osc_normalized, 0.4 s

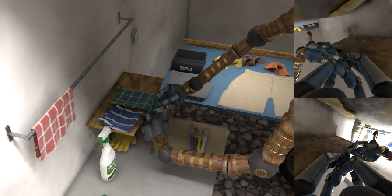R 724 -220 1077, 54 84 0, -73 47 50, 0, tips 0 -2 173, -26 0 110, 0 16 180, 17 0 141. L 725 -121 1081, 54 -84 0, 73 46 -51, 0, tips 0 11 179, -27 0 110, 0 -8 177, 14 0 140. Base. Camera 279 1205 2206, 27 -76 -59, -95 -32 -1

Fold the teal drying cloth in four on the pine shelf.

[-0.024, -0.006, 0.010, 0.037, 0.072, -0.014, 1.00, 0.000, 0.000, 0.000, 0.000, 0.000, 0.000, 0.000, -0.007, -0.003, 0.000, 0.000, 0.000, -0.039, -0.003, 0.018, -0.035, 0.063, 0.000, 1.00, 0.000, 0.000, 0.000, 0.000, 0.000, 0.000, 0.000, 0.000, 0.000, 0.000, 0.000, 0.000, 0.000, 0.000, 0.000]
